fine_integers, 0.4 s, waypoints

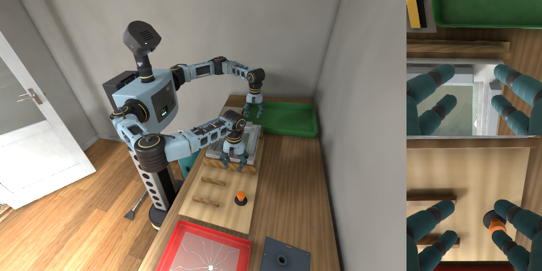R 497 -160 149, -1 -1 -100, 100 -1 0, 38, tips 18 -27 131, 19 28 131, -19 27 131, -19 -27 131. L 525 225 166, 0 0 -100, 100 0 0, 38, tips 19 27 131, 19 -27 131, -19 -27 131, -19 27 131. Base. Camera 623 -715 756, -33 72 -61, 94 33 -11
49717,-15955,14894,22249,22102,-197,3844,1843,-2709,13124,1857,2756,13108,-1857,2722,13134,-1857,-2694,13117,52513,22474,16644,-22209,-22171,38,3807,1857,2712,13146,1857,-2715,13100,-1857,-2705,13099,-1857,2704,13118,0,0,0

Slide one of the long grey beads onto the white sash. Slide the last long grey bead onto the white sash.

40751,-1709,14771,22287,22127,-51,3829,1839,-2704,13127,1857,2744,13102,-1857,2731,13128,-1857,-2686,13123,54592,12604,15328,-22243,-22209,38,3802,1857,2706,13150,1857,-2697,13102,-1857,-2687,13101,-1857,2742,13110,-17,3,-1
